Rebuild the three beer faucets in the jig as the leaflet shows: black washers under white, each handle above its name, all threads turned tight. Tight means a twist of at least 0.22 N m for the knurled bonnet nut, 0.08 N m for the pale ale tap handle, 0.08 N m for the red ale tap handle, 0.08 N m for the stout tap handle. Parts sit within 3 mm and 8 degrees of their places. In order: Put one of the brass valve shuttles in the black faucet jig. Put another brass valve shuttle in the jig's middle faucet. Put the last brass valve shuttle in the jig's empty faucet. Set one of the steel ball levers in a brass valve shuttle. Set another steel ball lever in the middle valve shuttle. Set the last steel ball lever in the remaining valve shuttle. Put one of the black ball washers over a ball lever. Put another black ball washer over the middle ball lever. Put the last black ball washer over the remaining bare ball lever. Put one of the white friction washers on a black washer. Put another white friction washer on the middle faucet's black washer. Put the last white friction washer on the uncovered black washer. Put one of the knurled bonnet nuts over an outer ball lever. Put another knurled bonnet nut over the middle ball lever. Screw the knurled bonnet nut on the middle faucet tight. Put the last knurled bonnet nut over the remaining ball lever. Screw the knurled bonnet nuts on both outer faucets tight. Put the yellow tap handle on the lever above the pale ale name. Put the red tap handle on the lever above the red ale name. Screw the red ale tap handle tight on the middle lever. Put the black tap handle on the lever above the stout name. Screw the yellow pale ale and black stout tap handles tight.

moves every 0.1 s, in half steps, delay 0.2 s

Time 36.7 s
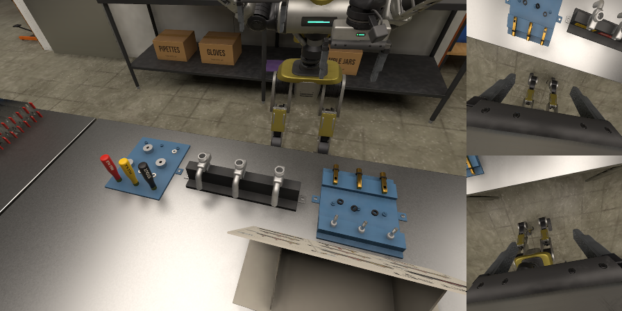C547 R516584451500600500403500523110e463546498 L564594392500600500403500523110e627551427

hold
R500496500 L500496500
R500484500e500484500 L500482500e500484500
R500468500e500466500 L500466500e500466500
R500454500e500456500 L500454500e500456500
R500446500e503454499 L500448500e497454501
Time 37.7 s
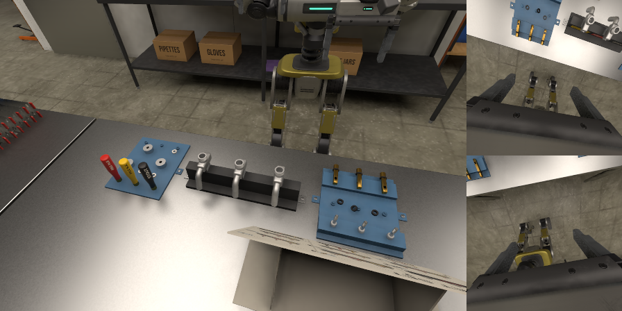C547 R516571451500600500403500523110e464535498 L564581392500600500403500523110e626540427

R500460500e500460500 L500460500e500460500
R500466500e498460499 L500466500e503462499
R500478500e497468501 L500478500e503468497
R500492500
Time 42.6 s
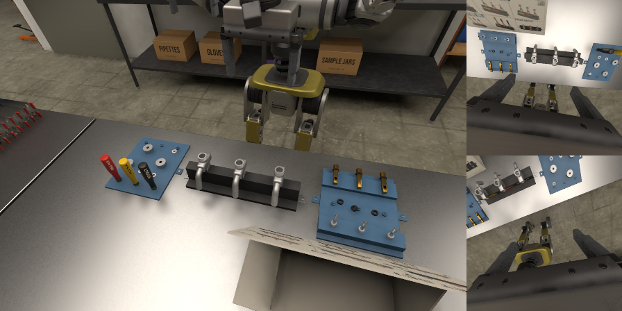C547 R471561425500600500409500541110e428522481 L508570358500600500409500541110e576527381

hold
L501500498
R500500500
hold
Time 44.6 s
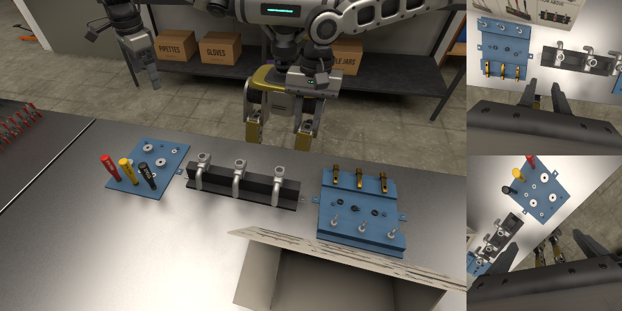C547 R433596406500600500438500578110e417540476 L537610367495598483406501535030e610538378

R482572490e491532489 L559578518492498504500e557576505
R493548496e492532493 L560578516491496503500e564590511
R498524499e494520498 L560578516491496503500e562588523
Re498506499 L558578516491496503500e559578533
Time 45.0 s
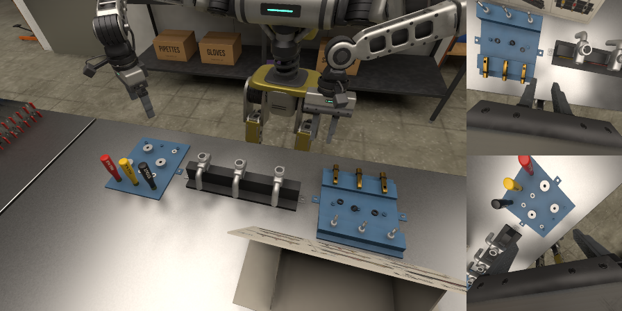C547 R425614402500600500438500579110e414548472 L550628371492597477406500533030e623550379

L554574515489496503500e554568535
Re500500500 L546568512491498503500e541556536
L531554509e525536527
L515538505498500499500e511528512
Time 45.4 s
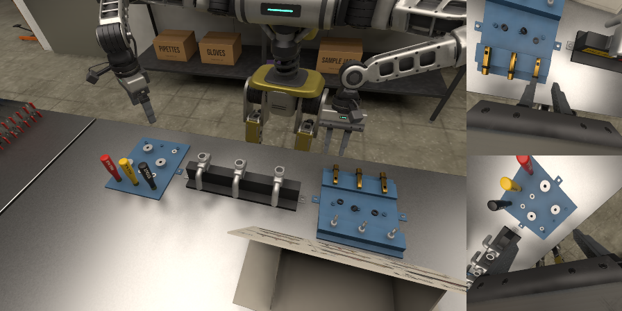C547 R425617402500600500438500579110e414551472 L563645374490595470405500530030e636568385

L506518500
L503506499
hold
hold
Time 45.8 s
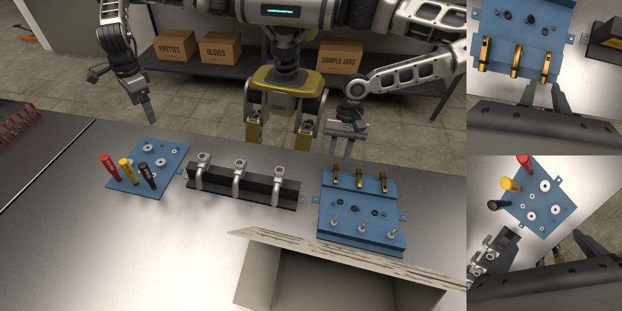C547 R425617402500600500438500579110e414551472 L567653376490594467404500530030e639574389

hold
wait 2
L499510497
L499520496
L499528497
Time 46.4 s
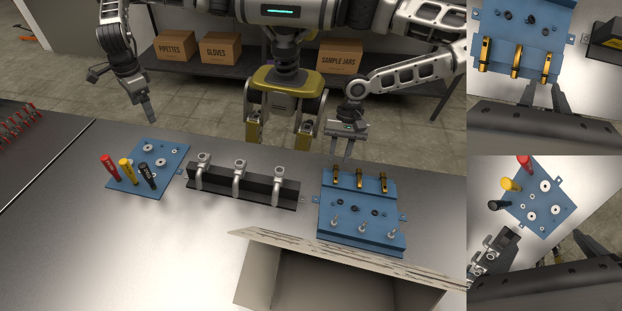C547 R425617402500600500438500579110e414551472 L567653376490594467404500529030e639574389

L501528498
L501522498
L500516500
hold
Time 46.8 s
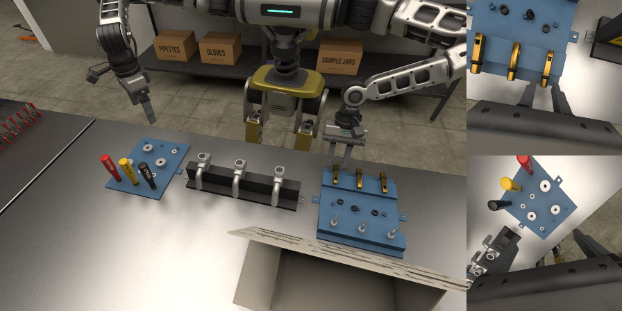C547 R425617402500600500438500579110e414551472 L567659375490594467404500530030e637576387

hold
hold
L500500500500500500470
hold
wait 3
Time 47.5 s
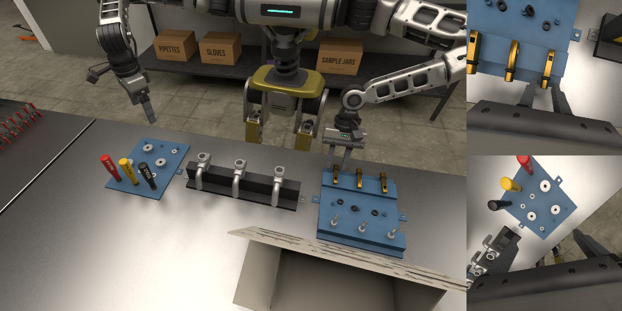C547 R425617402500600500438500579110e414551472 L567661375490594467404500530030e637577387

hold
hold
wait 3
L500484500
L495466503
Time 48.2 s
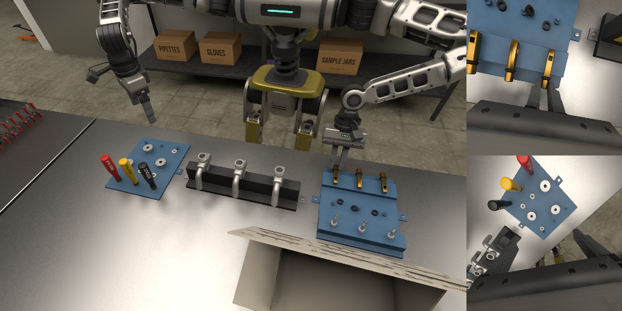C547 R425617402500600500438500579110e414551472 L567661375490594467404500530014e637577387

L476452511
L451450523
L425460533
L408474541
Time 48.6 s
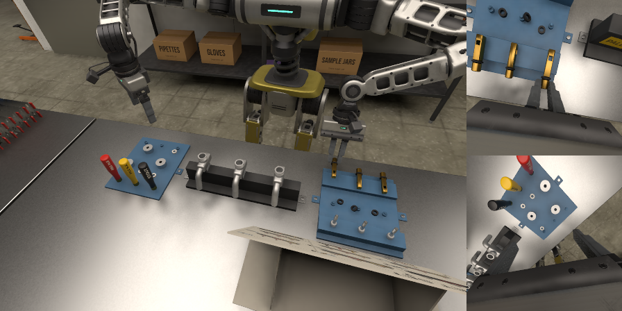C547 R425617402500600500438500579110e414551472 L563653377490594467404500529014e637575386

L402484545e366512432
L400490545e362512445
L399490542499500502500e363516464
L398490540e366516480
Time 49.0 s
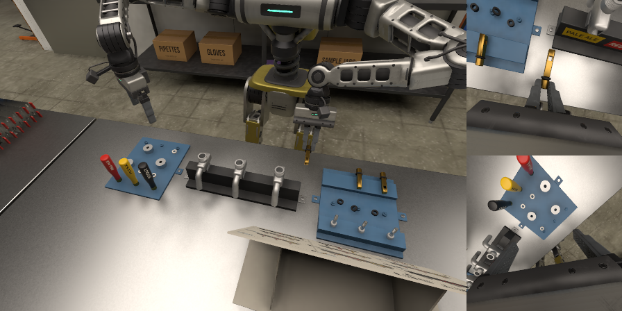C547 R425617402500600500438500579110e414551472 L544648386490594467404501529014e614576372

L398492533e372512494
L395492528
L394492520
L393494513
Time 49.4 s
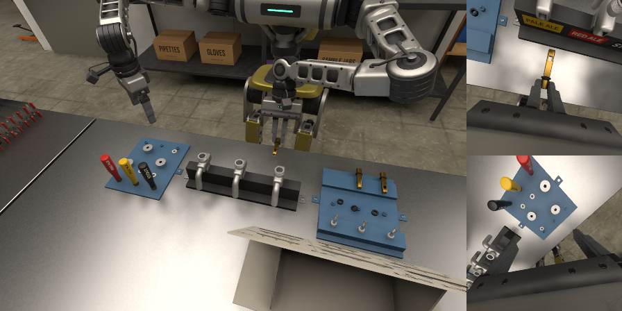C547 R425617402500600500438500579110e414551472 L522646393490594467404500529014e585579367

L396496506
L404498500
L426498494
L452498494
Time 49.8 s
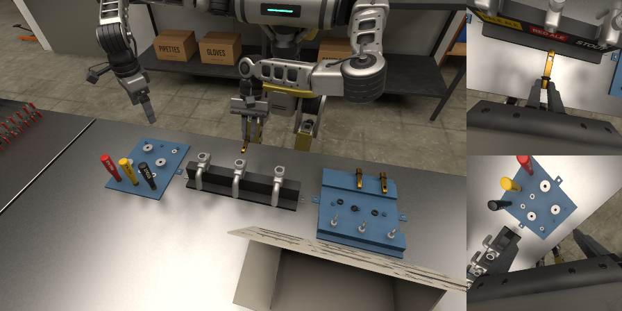C547 R425617402500600500438500579110e414551472 L499645396490594467404500529014e563581370

L476498495499500502500
hold
hold
L501500498
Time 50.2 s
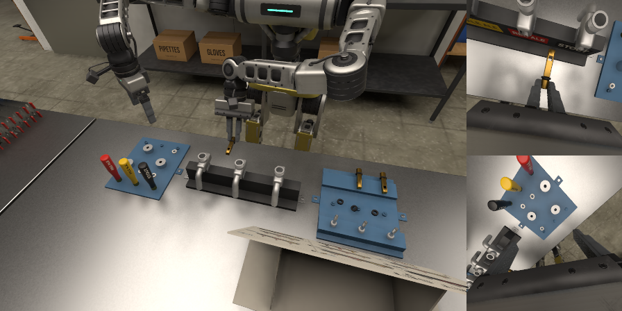C547 R425617402500600500438500579110e414551472 L490645395490594467404500529014e555581374

hold
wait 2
L484500504
L466500508
L450500514
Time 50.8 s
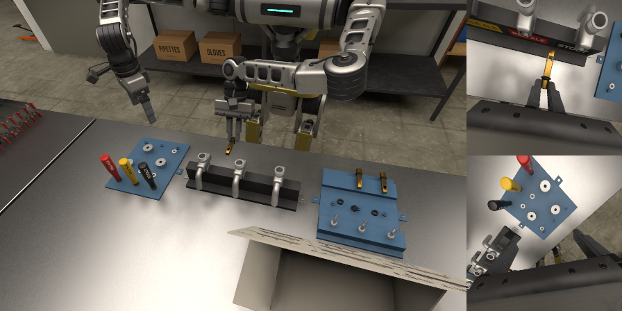C547 R425617402500600500438500579110e414551472 L489645395490594467404500529014e555581374

L446500513
L456500507
L472498502
L483498495
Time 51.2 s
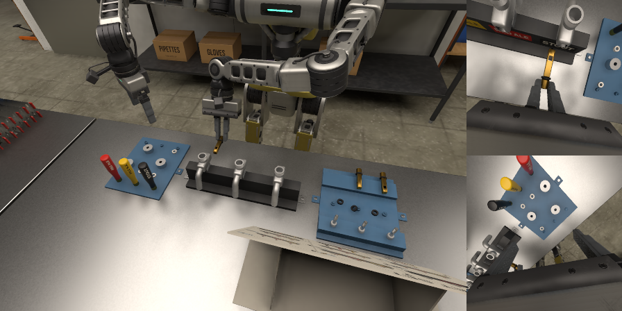C547 R425617402500600500438500579110e414551472 L479645397490594467404500529014e546581378

L489500488
L492500485
L494500486
L497498491
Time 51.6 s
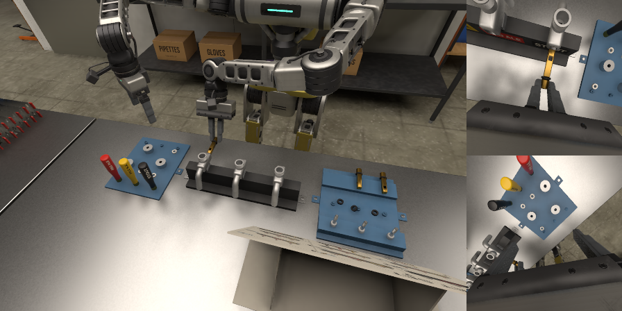C547 R425617402500600500438500579110e414551472 L475645396490594467404500529014e544581380

hold
hold
hold
L497500489
L493500475
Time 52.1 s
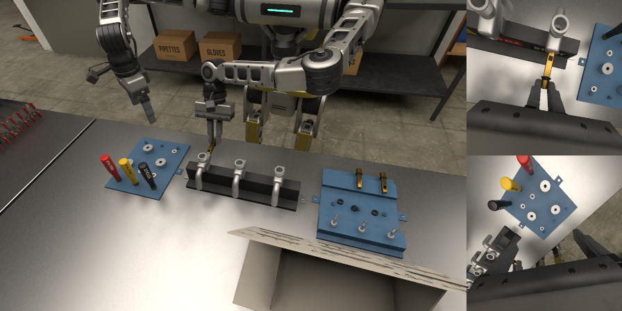C547 R425617402500600500438500579110e414551472 L475645394490594467404500529014e544581380

L491500468
L490500465
L491500468
L492500472
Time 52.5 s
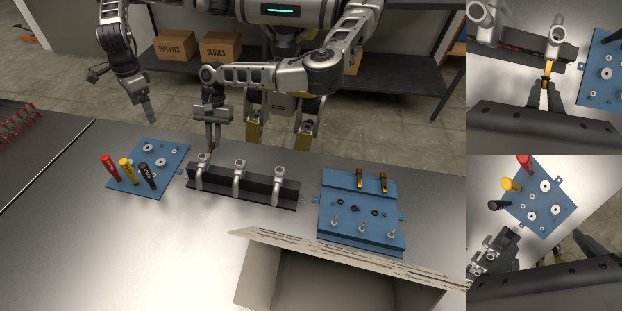C547 R425617402500600500438500579110e414551472 L473645390490594467404500529014e544581380

L494500477
L495500484
hold
hold
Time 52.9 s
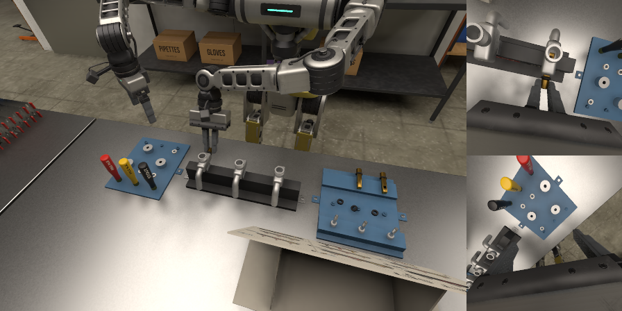C547 R425617402500600500438500579110e414551472 L472645384490594467404500529014e545580379

hold
L498500493498500499510
hold
hold
hold
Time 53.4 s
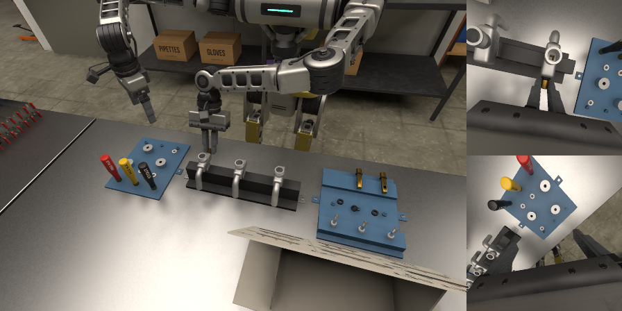C547 R425617402500600500438500579110e414551472 L471645383490594468404500529018e544580379

L503494509
L507480519
L523470522500500500506
L549472524
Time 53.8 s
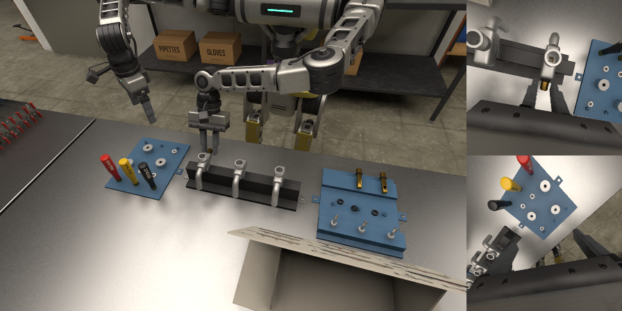C547 R425617402500600500438500579110e414551472 L471644383490594467404500529024e544580379

L577480515e559492466
L596492500e579502462
L607502487e591498461
L610508482e600498466
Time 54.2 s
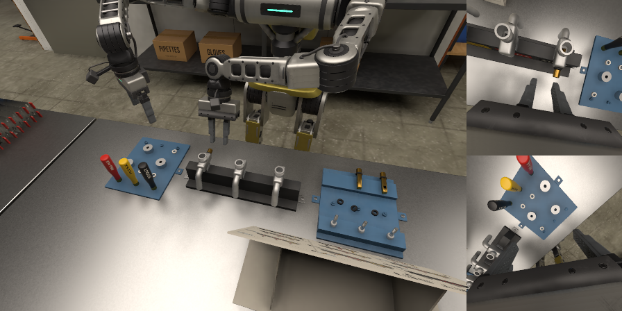C547 R425617402500600500438500579110e414551472 L481639388490594467404500529030e552577375

L609510479
L610510477
L609510479
L607508479
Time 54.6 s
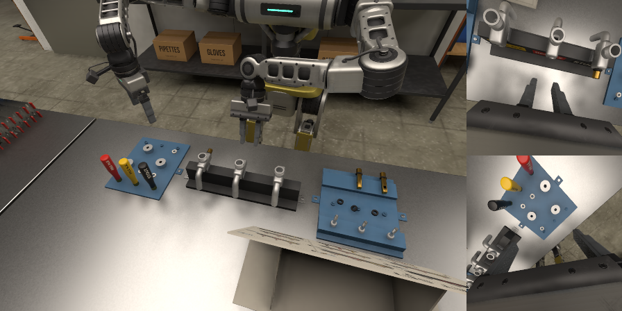C547 R425617402500600500438500579110e414551472 L505639384490594467404500529030e573577368

L607510479
L607510479
L607508479
L607508479
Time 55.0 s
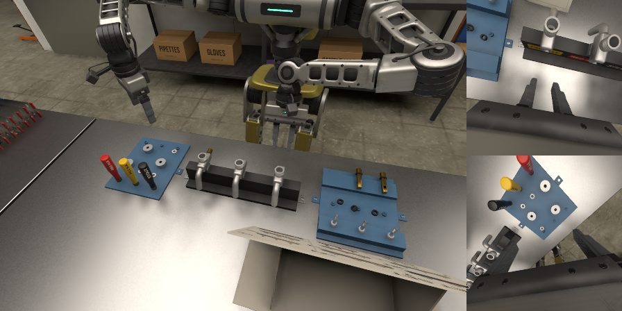C547 R425617402500600500438500579110e414551472 L528642379490594467404500529030e598576367

L607508479
L609508479
L609508479
L607508479
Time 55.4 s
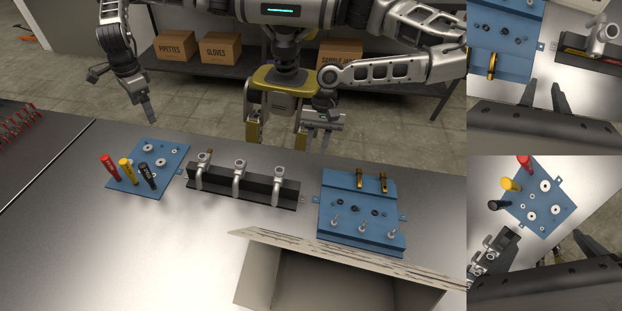C547 R425617402500600500438500579110e414551472 L552643375490594467404500529030e626575378

L607510479
L608510477
L605514478
L598522480e536494595
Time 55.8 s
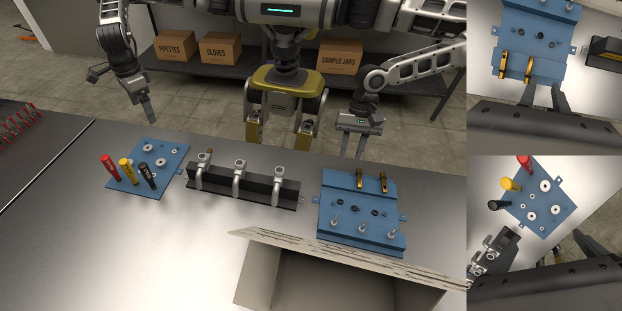C547 R425617402500600500438500579110e414551472 L572645371490594467404500530030e649573401

L578530484e522500565
L547532491
L520526496
hold
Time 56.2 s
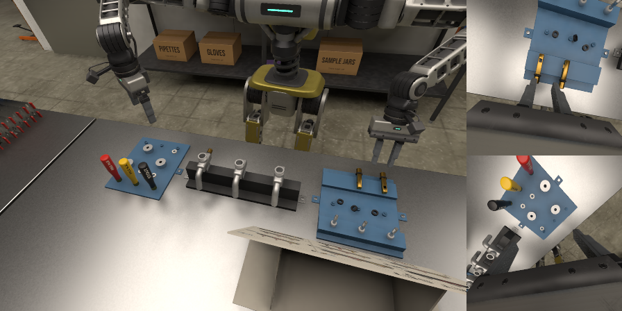C547 R425617402500600500438500579110e414551472 L596650366490594467404500529030e657571420

hold
hold
hold
hold
hold
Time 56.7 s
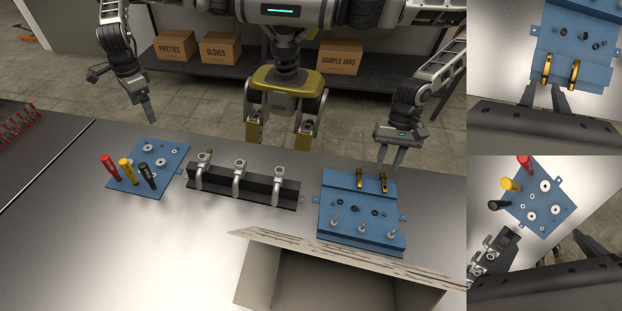C547 R425617402500600500438500579110e414551472 L598653365490594467404500529030e658571421

hold
L501512498
L499522497
L499528497
L500530500
L500524500
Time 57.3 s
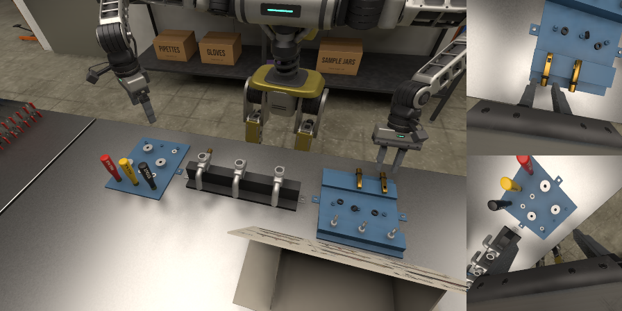C547 R425617402500600500438500579110e414551472 L598655365490594467404500529030e657571419

L500516500
hold
hold
L500500500499500502470
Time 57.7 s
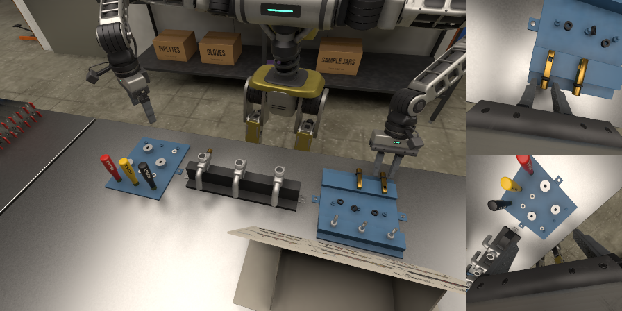C547 R425617402500600500438500579110e414551472 L598661365490594467404500529030e656572416

hold
hold
hold
hold
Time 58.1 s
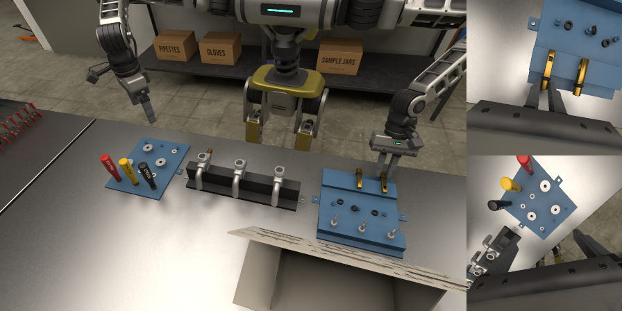C547 R425617402500600500438500579110e414551472 L598661365490594467404500529014e656572416

hold
L500486500
L497470501
L479456506
L456452514
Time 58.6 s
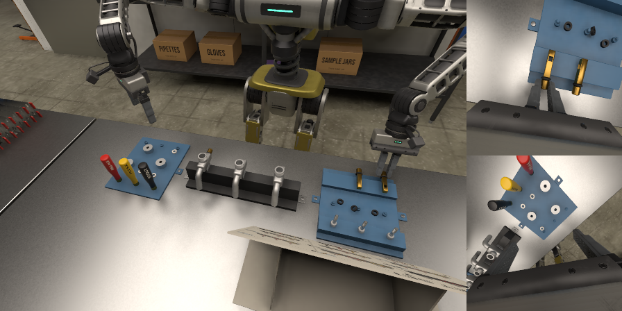C547 R425617402500600500438500579110e414551472 L598660365490594467404500529014e656572417

L431462521
L413476525
L404484527
L403490529
